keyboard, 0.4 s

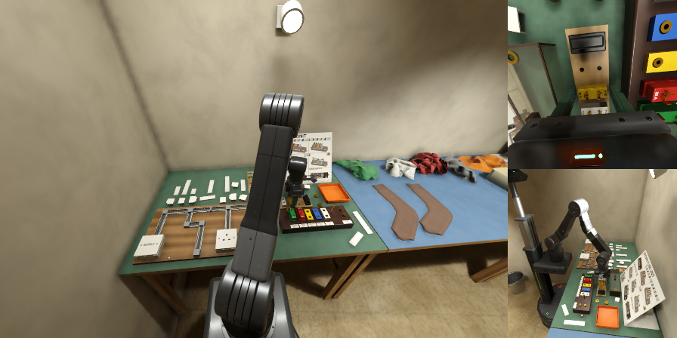R 195 670 606, 0 100 0, 9 0 -100, 66. Base. Camera 704, 0 61 79, 100 0 0

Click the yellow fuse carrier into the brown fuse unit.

> f4 s1
